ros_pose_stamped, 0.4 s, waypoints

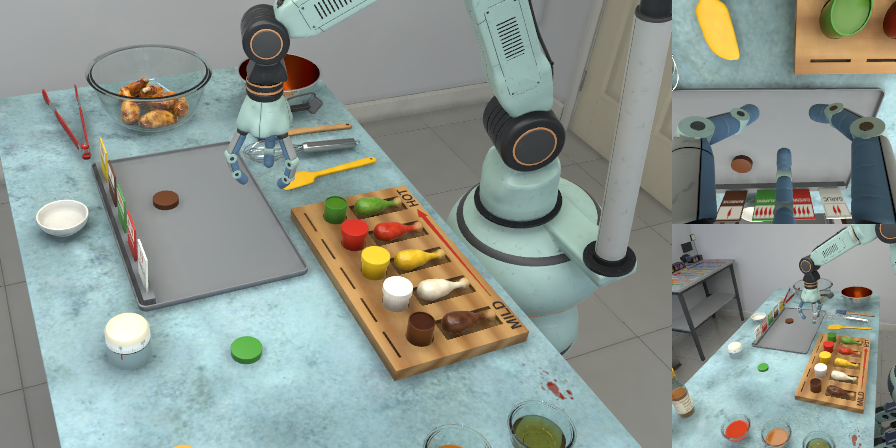R 419 -97 98, -1 2 -100, 51 86 2, 60, tips 0 -38 147, 33 19 147, -33 19 147. Base. Camera 822 978 871, -36 -71 -61, -91 41 7
pose: {position: {x: 0.4191, y: -0.0970, z: 0.0978}, orientation: {x: -0.262, y: -0.965, z: -0.011, w: 0.006}}
gripper: {position: 0.0599}
thumb: {thumb_x: 0.0000, thumb_y: -0.0379, thumb_z: 0.1466}
index: {index_x: 0.0329, index_y: 0.0192, index_z: 0.1467}
middle: {middle_x: -0.0328, middle_y: 0.0191, middle_z: 0.1465}
base: {forward: 0.0000, left: 0.0000, turn_left: 0.000}

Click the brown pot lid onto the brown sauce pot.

pose: {position: {x: 0.5568, y: -0.1815, z: 0.0793}, orientation: {x: -0.262, y: -0.965, z: -0.005, w: 0.004}}
gripper: {position: 0.0603}
thumb: {thumb_x: 0.0000, thumb_y: -0.0383, thumb_z: 0.1466}
index: {index_x: 0.0330, index_y: 0.0193, index_z: 0.1467}
middle: {middle_x: -0.0327, middle_y: 0.0194, middle_z: 0.1464}
base: {forward: -0.0001, left: 0.0000, turn_left: 0.000}
